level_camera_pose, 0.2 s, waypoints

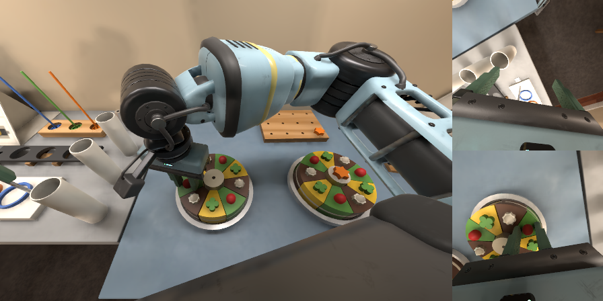R -91 313 167, 0 100 0, -97 0 23, 29. L -363 190 68, 1 100 -1, -62 0 -79, 110. Base. Head -16 50. Camera 384, 0 77 64, 100 0 0
R477578292500600500403500523029 L409547267501600499438500421110 B500500500 E500500

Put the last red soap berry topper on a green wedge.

R477578292500600501403500523028 L409548267 B500499500
